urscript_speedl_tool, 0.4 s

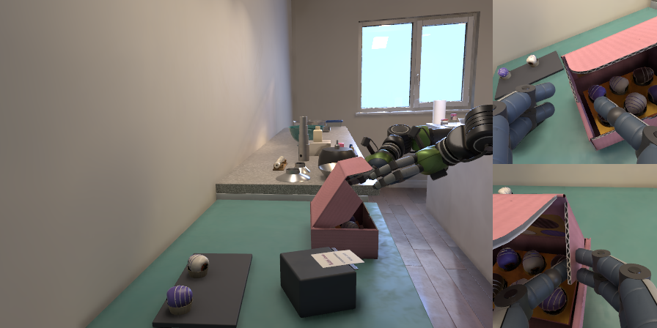R 279 261 1046, -87 49 -5, -6 0 100, 0, tips 0 -9 145, 12 8 146, -12 8 146. L 299 206 821, -86 44 26, 43 36 83, 40, tips 0 29 145, 12 -29 146, -12 -28 146. Base. Camera 394, -1 18 98, 100 4 0

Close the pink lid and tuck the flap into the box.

speedl(in_tool([0.000, 0.000, 0.000, 0.00, 0.00, 0.00]), a=5) # right
rq_move(254) # right
set_thumb([0.000, 0.000, 0.000]) # right
set_index([0.000, 0.000, 0.000]) # right
set_middle([0.000, 0.003, 0.000]) # right
speedl(in_tool([0.047, 0.014, -0.039, 0.24, 0.07, 0.66]), a=5) # left
rq_move(174) # left
set_thumb([0.000, 0.000, 0.000]) # left
set_index([0.000, 0.000, 0.000]) # left
set_middle([0.000, 0.000, 0.000]) # left
set_base([0.000, 0.000, 0.000])
